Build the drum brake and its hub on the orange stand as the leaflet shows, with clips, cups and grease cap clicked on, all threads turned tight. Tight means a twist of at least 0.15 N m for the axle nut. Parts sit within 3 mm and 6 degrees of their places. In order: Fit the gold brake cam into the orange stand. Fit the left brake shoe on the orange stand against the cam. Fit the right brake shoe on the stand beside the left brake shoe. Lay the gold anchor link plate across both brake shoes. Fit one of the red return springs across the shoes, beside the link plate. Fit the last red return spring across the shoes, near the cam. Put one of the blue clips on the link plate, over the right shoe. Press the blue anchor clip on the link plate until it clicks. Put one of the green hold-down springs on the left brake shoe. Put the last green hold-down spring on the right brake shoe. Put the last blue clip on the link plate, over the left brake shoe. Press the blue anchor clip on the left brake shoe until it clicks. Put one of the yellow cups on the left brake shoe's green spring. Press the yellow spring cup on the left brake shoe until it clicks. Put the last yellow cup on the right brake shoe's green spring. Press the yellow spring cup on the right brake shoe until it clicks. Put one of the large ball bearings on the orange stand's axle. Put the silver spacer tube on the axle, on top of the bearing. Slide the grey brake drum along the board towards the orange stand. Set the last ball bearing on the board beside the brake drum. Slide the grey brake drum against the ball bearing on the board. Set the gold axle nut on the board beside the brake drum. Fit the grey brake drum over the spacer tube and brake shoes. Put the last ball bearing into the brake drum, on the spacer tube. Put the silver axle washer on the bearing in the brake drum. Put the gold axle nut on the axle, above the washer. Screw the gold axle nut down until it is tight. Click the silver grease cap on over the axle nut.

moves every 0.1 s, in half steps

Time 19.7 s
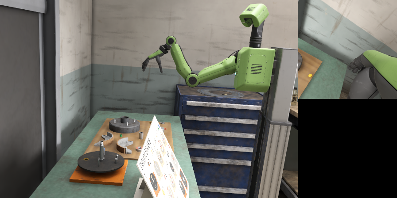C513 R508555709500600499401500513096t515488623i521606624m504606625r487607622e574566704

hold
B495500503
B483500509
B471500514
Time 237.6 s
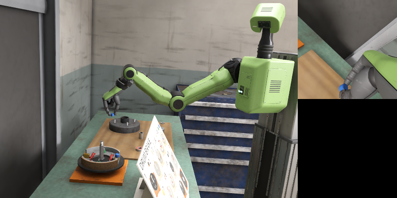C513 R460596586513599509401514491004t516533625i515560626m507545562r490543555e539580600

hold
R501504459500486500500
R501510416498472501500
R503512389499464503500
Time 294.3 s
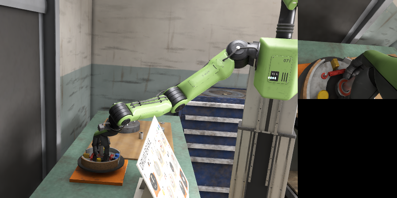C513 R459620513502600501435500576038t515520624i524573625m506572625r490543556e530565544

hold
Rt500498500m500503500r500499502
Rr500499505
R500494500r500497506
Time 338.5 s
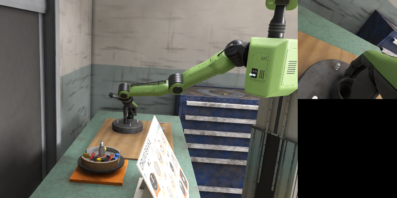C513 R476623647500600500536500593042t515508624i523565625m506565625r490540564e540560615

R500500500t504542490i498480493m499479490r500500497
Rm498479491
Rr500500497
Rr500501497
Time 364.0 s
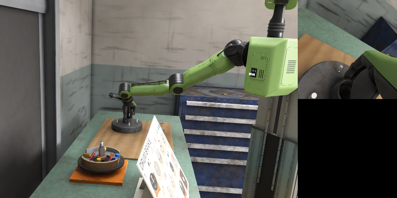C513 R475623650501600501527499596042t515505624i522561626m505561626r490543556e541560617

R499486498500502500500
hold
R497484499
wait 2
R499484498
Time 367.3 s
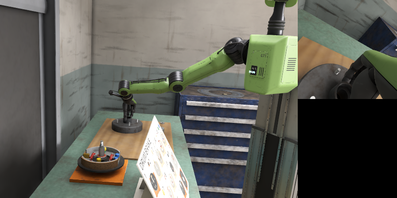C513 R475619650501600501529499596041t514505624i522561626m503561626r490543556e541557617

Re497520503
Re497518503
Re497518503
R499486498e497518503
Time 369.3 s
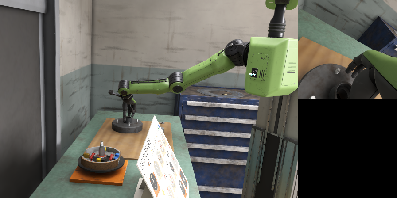C513 R475619650501600501530499596081t515496625i523592626m503591626r490540564e540558617

R500488500502502499500t500508500i501500500r500500502
R500476500t500502500i501497500m503497500r500500501
R500470500502506499500t500503500i501496500
R500472500499506498500t500503500i500497500
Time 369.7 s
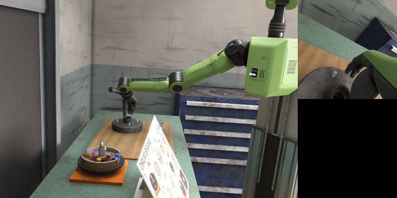C513 R475614650502600502532498595073t515501625i524589626m506589626r490540566e540558618

R500482500499504498500
Rt500503500
Rt500499500m500499500
Rt500505500i500497500m500496499r500500499
Rt500501500i500499500m500500499r500500501
Rt500504500i500498500m500498500r500499500
R500496500t500500499i500501500m500502501r500500501
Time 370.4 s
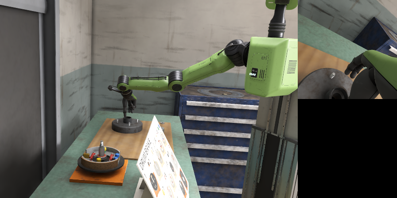C513 R475613650502600502533498594065t515506625i524586626m506586625r490540566e539557618

R500486500e501490502
R500470500t500499500e501474502
R501456497e501462502
R501448497e501458502
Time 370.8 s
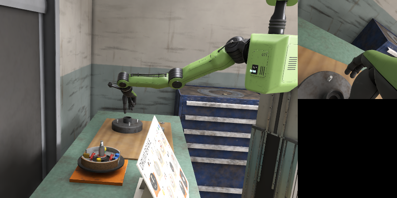C513 R475607650502600502533498594066t515506624i524587626m506588626r490540567e539552618

R502454499e501460502
R500456500e501460502
R500458500e500460500
R500460500e500460500
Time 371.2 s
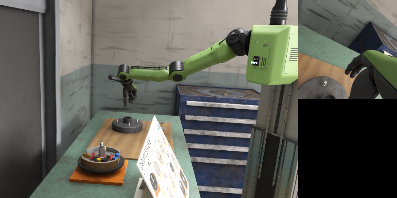C513 R475597650503600502533497594066t515506625i524587626m506588626r490540567e539543619

R502462499e502462499
R502462499e502462499
R502460499e500460500
R500460500e500458500
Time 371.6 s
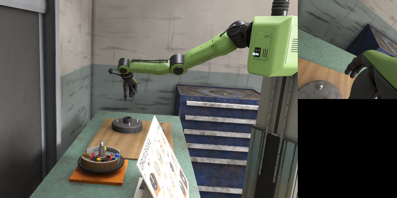C513 R475588650503600502533497594066t515506625i524587626m506588626r490540567e539534618

R500466500e502460499
R502476499e501470497
hold
hold
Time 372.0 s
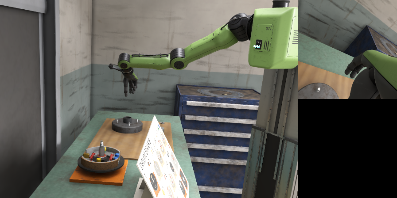C513 R475583650502600502533498594066t515506625i524587626m506588626r490540567e540527618

hold
hold
hold
R501516519509484505500
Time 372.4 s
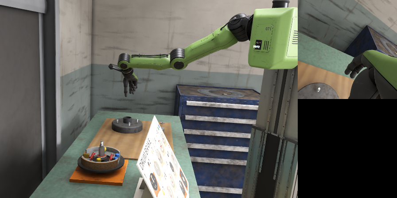C513 R475583650503600502533498594066t515506625i524587626m506588626r490540567e540528618

R502534538518468508500
R505544545521458509500
R508542542521454509500
R513542527517450506500
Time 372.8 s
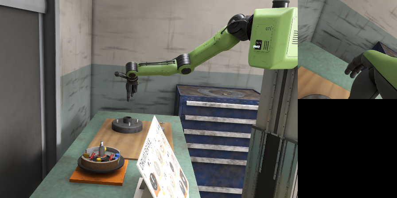C513 R476590658495599514510487599066t515506625i524587626m506588626r490540567e551535628

R516542513516446502500
R523542499513446499500
R531544490508446499500
R539546480505446496500
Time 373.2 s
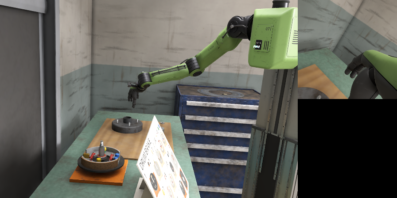C513 R480599661487597521471476593066t515506625i524587626m506588626r490540567e566538640

R549546472503446492500
R560546461500446489500
R570548453495448487500
R581546449492450486500
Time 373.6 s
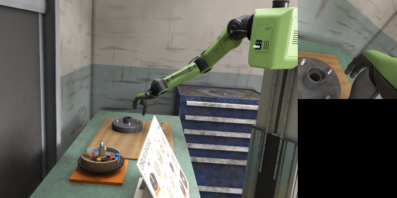C513 R493610652486598515431479569066t515506625i524587626m506588626r490540567e580534650

R590544445492450484500
R596540445489454483500
R597534447487460484500
R584524456488468485500
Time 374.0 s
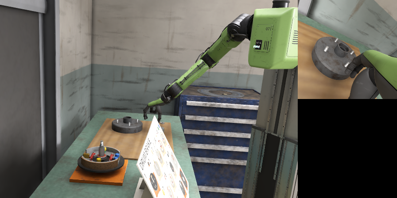C513 R511618642493600506411492545066t515506625i524587626m506588626r490540567e589527658

R563516469491476488500
R536508483495488493500
hold
hold
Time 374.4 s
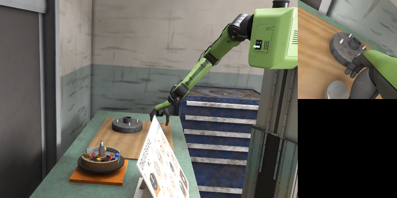C513 R522621636500600500405500532066t515506625i524587626m506588626r490540567e592524660

hold
hold
hold
R503500501
hold
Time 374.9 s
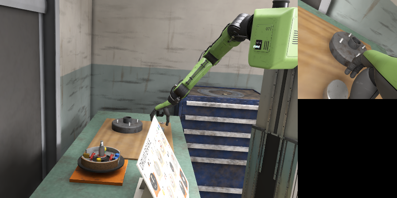C513 R523621636500600500405500532066t515506625i524587626m506588626r490540567e592524660

R500498500
hold
hold
R469478510505508507500
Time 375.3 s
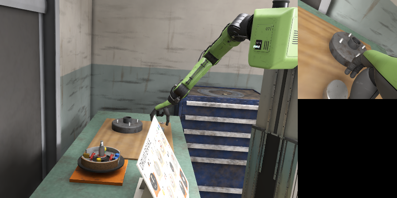C513 R522620637500600500406500533066t515506625i524587626m506588626r490540567e592524661

R437454521511516513500
R414444527516522518500
R404442534516528519500
R403436536517534521500
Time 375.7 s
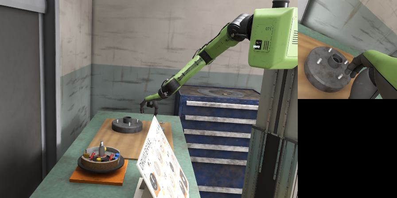C513 R505610642489599511413486546066t515506625i524587626m506588626r490540567e584523659

R404428536516536519500
R409422536516542518500
R414414538513548516500
R425410534508552514500
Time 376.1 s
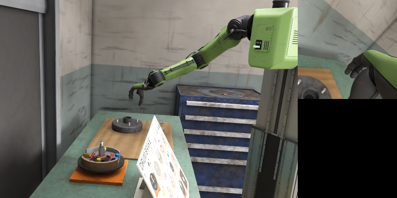C513 R483591652482595527438468572066t515506625i524587626m506588626r490540567e574529651

R440408528504554509500
R457410517498556505500
R470412505491556499500
R482418488484554493500
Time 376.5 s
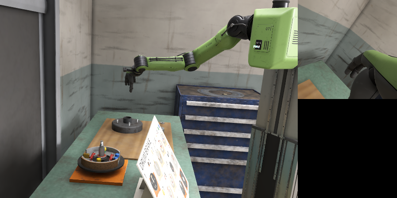C513 R474572654493596528473471592066t515506625i524587626m506588626r490540567e558531639

R492426473479548491500
R498438468479538489500
R502452471481526490500
R503472481490512495500
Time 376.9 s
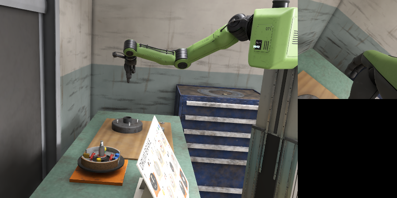C513 R474561648505599515496485599066t515506625i524587626m506588626r490540567e545527628

R502492495497504499500
hold
hold
hold
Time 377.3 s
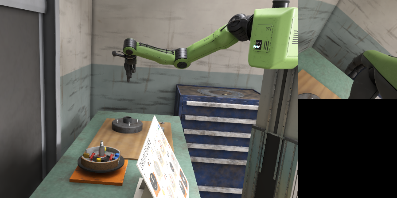C513 R474560647506599514497487599066t515506625i524587626m506588626r490540567e545527628

R501508497e500508500
R502522499e500522500
R500536500e500536500
R498546501e500544500
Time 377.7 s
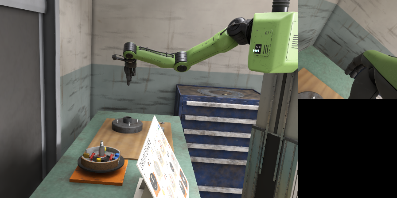C513 R474566647506599514497486599066t515506625i524587626m506588626r490540567e545531628

R499552498e502548499
R499550498e502546499
R500544500e500542500
R500540500e500540500
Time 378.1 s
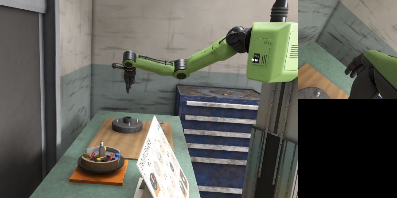C513 R474577647506599514497487599066t515506625i524587626m506588626r490540567e545542627

R502540499e500540500
R500536500e500540500
R499536498e498540501
R499530498e498538501
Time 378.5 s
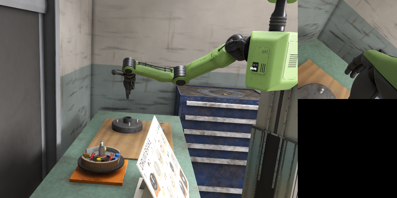C513 R474585647506599514497487599066t515506625i524587626m506588626r490540567e545550627

R500518500e498526501
hold
hold
hold
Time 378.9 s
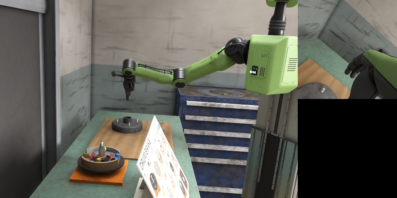C513 R474586647506599514497486599066t515506625i524587626m506588626r490540567e545554628

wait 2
Rt500499500i500501500
Rt500495501i500506501m500503500r500499504
Rt500489500i499512500m499509500r499501524
Rt500485499i498515499m498515500r498527550
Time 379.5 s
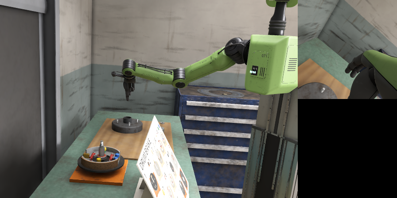C513 R474587647506599514497486599078t515500625i523594626m506592626r490538575e545554628

Rt500487498i498509499m498515500r498555549
Ri498506498m499509499r498562526
Ri499502499
Rr500517497
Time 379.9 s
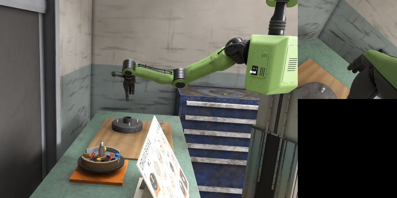C513 R474587647506599514497487599096t515488623i521603625m504606625r487597624e545554628

hold
hold
Rr500501500
hold
R500506500500502500500t500509502i500499500m500495500r500495500
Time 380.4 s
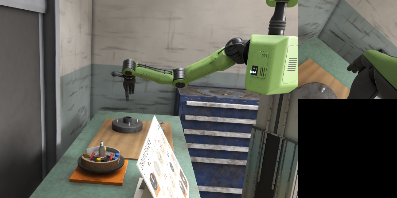C513 R474587647506599514497487599096t515488623i521601626m504606625r488607621e545554628

R497532503495514504500t500517502i500491500m500488500r500487500
R495564509490530508500t500515501m500488500r500488500
R497588508487540510500t500510499i500493498m500488500r500488500
R501596502487544510500t500502499i500492499m500490500r500495500
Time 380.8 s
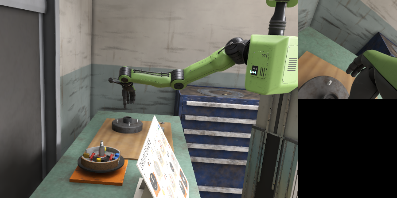C513 R473602648503600505521495598070t515505624i521590625m504590625r488591621e542555622

R507582497490538508500t500504500i500496500m500495500r500495500
R512560493493528505500m499500500r500495500
R509532494496514501500t500509500i500498500m499500500r500496500
Rt500501500m500498500
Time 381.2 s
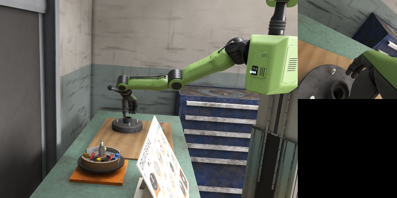C513 R475613647500600500538500593063t515510624i521587625m504588625r488586621e539554616

Rt500505500i500496500m500497500
Rt500497500i500499500
R500502500
R497508499501494502500
R496516500501486502500
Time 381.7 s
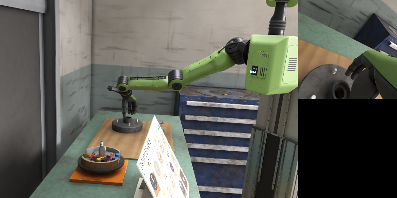C513 R474614647500600500535500594061t515509624i521584625m504585625r488586621e539555616

R496522500500484500500
R498526501500484500500
R498526501500486500500
R498524501500488500500
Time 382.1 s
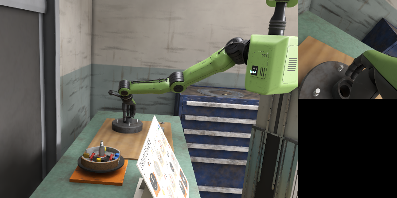C513 R474620647500600500524500597061t515509624i521584625m504585625r488586621e541558616

R500518500500490500500
R501516502500492500500
R500510504
R501506504
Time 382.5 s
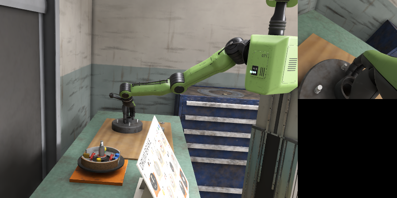C513 R474623648500600500519500598061t515509624i521584625m504585625r488586621e542559616

hold
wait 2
R501500502t500503500i500499500m500499500r500498500
R502500506t500508500i500496500m500498500
R503498507500502500500t500503500i500499500m500499500r500498500
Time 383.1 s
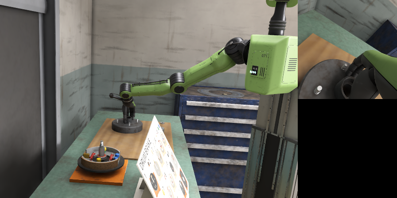C513 R474623648500600500519500598059t515510624i521584625m504584625r488585621e542559616

R503498507t500499500m500499500
R504500509
R503500507t500501500
Rt500504500
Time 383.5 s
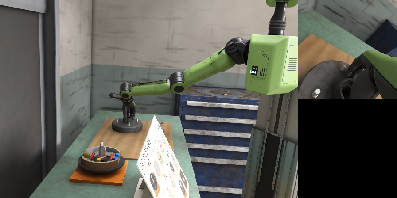C513 R474623650500600500520500598061t515507624i521583625m504583625r488583621e541558616

hold
Rt500501500i500495500m500495500r500495500
hold
Ri500495500m500495500r500495500
R501500502500500500500i500495500m500495500r500495500
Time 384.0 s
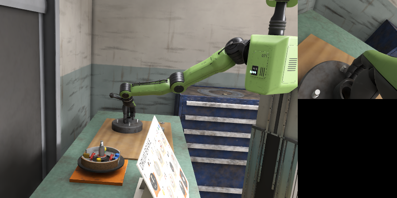C513 R474623650500600500520500598058t515505624i521578625m504578625r488579621e541558616

Rt500502500i500495500m500495500r500495500
Ri500495500m500495500r500495500
Ri501495500m500495500r500495500
Ri501495500m500495500r500495500
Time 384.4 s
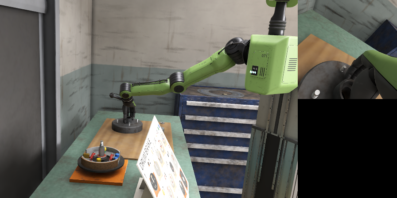C513 R474623650500600500520500598052t515505624i521572625m504572625r488572621e541558616

Ri500495500m500495500r500495500
Ri500495500m500495500r500495500
Ri500495500m500495500r500495500
Ri500495500m500495500r500495500
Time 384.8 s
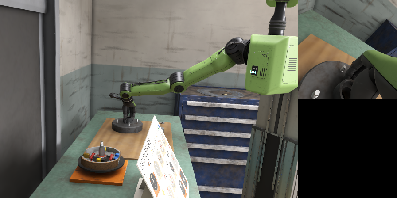C513 R474623650500600500520500598046t515505624i521565625m504566625r488566622e541558616

Ri500495500m500500499r500495500
Rt500504501i500499500m500499500r500494500
Rt501519499i499493497m500495498
Rt502534495i499485494m500491497
